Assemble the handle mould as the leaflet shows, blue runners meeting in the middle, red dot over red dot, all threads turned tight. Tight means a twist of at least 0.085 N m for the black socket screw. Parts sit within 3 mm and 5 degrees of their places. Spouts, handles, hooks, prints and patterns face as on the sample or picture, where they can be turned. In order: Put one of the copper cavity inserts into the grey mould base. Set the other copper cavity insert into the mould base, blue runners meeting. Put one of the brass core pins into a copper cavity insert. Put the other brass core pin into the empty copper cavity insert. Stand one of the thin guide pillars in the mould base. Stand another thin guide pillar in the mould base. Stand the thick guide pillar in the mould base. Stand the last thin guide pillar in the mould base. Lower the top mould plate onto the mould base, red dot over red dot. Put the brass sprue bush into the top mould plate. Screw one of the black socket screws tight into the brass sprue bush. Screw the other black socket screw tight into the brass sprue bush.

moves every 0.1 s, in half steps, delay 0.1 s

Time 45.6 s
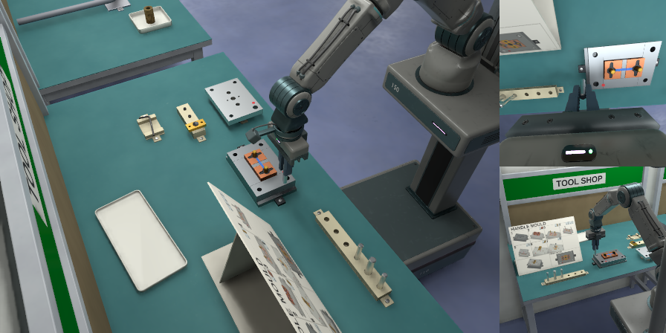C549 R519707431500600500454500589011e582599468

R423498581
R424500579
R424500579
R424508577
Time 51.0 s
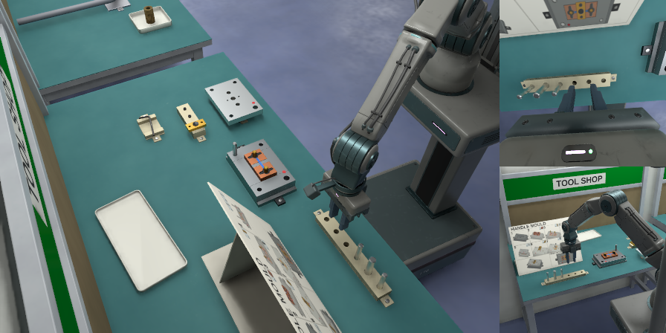C549 R552713392500600500454500589029e597603448

R544500451
R522500475
R507500492
hold
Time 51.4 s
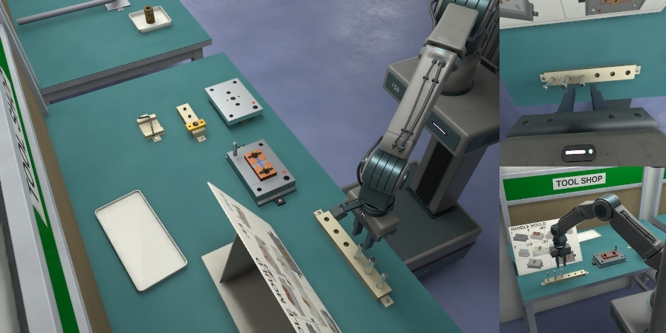C549 R561713381500600500454500589029e603606442

hold
R500514500
R500528500
R500540500
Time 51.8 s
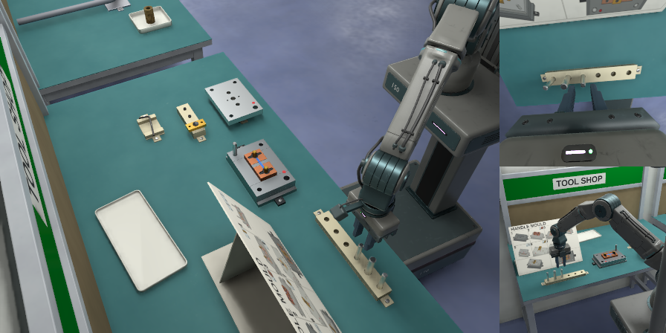C549 R561713381500600500454500589029e602606442

R500542500
R500540500
R499532502
R499518502
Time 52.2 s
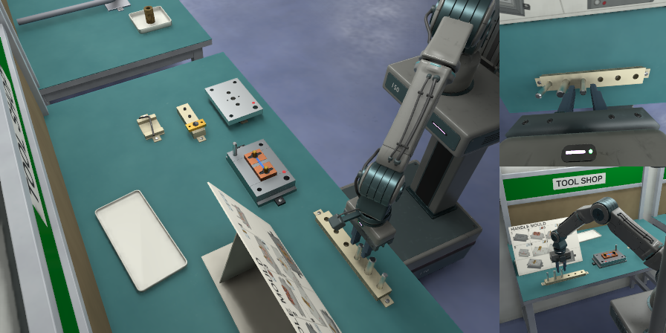C549 R561722381500600500454500589029e601611440

hold
hold
R500500500500500500471
hold
